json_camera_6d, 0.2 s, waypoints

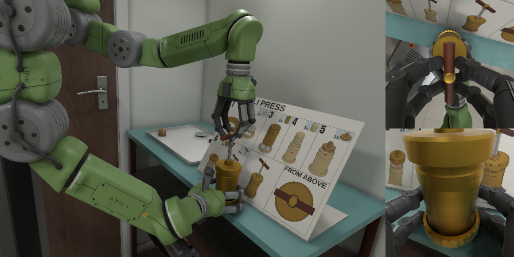R 92 173 750, 53 -4 84, 83 21 -52, 51, tips 18 -32 146, 18 35 146, -18 42 146, -18 -39 146. L 103 12 700, -5 95 29, 74 23 -63, 11, tips 18 12 147, 18 -14 147, -18 -13 147, -18 13 147. Base. Camera 411, 5 -95 -29
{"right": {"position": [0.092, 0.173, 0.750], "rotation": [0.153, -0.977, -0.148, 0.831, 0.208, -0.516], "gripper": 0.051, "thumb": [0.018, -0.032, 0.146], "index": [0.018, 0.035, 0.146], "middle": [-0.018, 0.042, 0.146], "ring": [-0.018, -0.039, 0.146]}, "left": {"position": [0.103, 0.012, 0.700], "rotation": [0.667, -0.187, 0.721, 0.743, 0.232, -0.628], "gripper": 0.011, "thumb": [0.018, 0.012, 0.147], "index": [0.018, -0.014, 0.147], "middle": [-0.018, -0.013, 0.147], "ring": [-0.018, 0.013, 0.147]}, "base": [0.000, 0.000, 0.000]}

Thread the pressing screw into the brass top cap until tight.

{"right": {"position": [0.092, 0.173, 0.750], "rotation": [0.151, -0.977, -0.152, 0.832, 0.209, -0.515], "gripper": 0.037, "thumb": [0.018, 0.001, 0.134], "index": [0.017, -0.012, 0.126], "middle": [-0.019, -0.008, 0.128], "ring": [-0.019, 0.009, 0.128]}, "left": {"position": [0.103, 0.012, 0.701], "rotation": [0.667, -0.186, 0.721, 0.743, 0.233, -0.627], "gripper": 0.012, "thumb": [0.018, 0.013, 0.146], "index": [0.018, -0.015, 0.146], "middle": [-0.018, -0.014, 0.146], "ring": [-0.018, 0.014, 0.146]}, "base": [0.000, 0.000, 0.000]}
